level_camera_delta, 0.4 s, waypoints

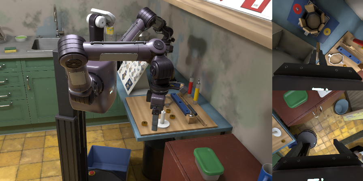R 106 545 828, 0 100 0, -21 0 -98, 110. L 222 635 1719, -6 100 -7, 69 -1 -72, 9. Base. Camera 842, 2 46 89, 100 -5 0

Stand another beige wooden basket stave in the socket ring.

R500500499500500500500 L513494517500422500491 B500500500
